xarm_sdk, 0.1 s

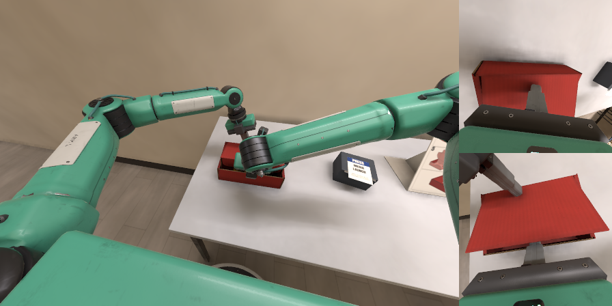R 494 13 96, 49 2 -87, 3 -100 -1, 0. L 620 41 100, -9 -38 -92, 2 -93 38, 0. Base. Camera 134 17 541, 68 15 -72, 21 -98 0
right.set_servo_cartesian([494.4, 12.7, 95.9, -179.4, -29.5, 1.5])
right.set_gripper_position(0)
left.set_servo_cartesian([620.0, 41.0, 100.4, 157.7, 5.2, -1.1])
left.set_gripper_position(0)
base.move(0.0, 0.0, 0.0)

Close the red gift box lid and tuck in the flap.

right.set_servo_cartesian([471.1, 12.0, 105.0, -179.5, -29.7, 1.5])
left.set_servo_cartesian([613.8, 42.1, 89.4, 157.7, 0.6, 0.4])
left.set_gripper_position(1)
